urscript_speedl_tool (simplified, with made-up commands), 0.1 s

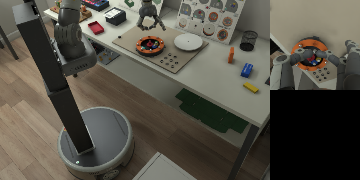R 12 895 1414, 0 100 0, 97 0 25, 8, tips 0 -17 158, 30 99 175, 0 14 160, -30 98 175. Base. Camera 1847, -7 72 69, 100 9 0

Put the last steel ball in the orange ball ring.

speedl(in_tool([-0.003, -0.003, 0.089, 0.00, 0.00, 0.00]), a=5)
rq_move(255)
set_thumb([0.000, 0.000, 0.000])
set_index([0.000, 0.000, 0.000])
set_middle([0.000, 0.000, 0.000])
set_ring([0.000, 0.000, 0.000])
set_base([0.000, 0.000, 0.00])
